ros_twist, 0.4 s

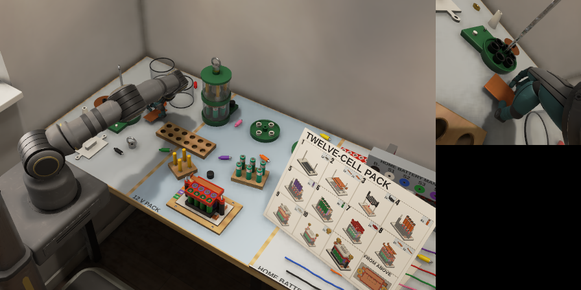R 575 63 835, 0 -1 -100, 8 100 -1, 22, tips 14 15 91, 14 62 92, 5 37 57. Base. Camera -459 -913 2029, 60 40 -69, 56 -83 0

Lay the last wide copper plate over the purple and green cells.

twist: {linear: {x: 0.000, y: 0.001, z: 0.026}, angular: {x: 0.00, y: 0.00, z: 0.00}}
gripper: {position: 0.007}
thumb: {thumb_x: 0.001, thumb_y: 0.007, thumb_z: -0.002}
index: {index_x: 0.000, index_y: -0.006, index_z: -0.003}
middle: {middle_x: 0.000, middle_y: 0.000, middle_z: -0.004}
cmd_vel: {linear: {x: 0.000, y: 0.000}, angular: {z: 0.000}}
